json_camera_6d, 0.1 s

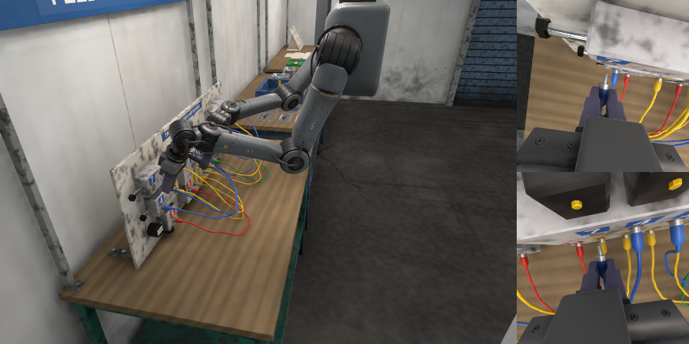R -223 -30 1421, -35 77 53, 22 -49 85, 14. L -294 50 1119, -35 77 54, 22 -49 84, 14. Base. Camera 871, -2 -87 -49
{"right": {"position": [-0.223, -0.030, 1.421], "rotation": [-0.910, -0.414, -0.002, 0.219, -0.487, 0.846], "gripper": 0.014}, "left": {"position": [-0.294, 0.050, 1.119], "rotation": [-0.912, -0.411, -0.001, 0.220, -0.490, 0.844], "gripper": 0.014}, "base": [0.000, 0.000, 0.000]}

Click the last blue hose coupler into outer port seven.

{"right": {"position": [-0.229, -0.031, 1.422], "rotation": [-0.911, -0.413, -0.001, 0.220, -0.487, 0.846], "gripper": 0.000}, "left": {"position": [-0.300, 0.049, 1.122], "rotation": [-0.912, -0.411, -0.001, 0.220, -0.490, 0.844], "gripper": 0.000}, "base": [0.000, 0.000, 0.000]}
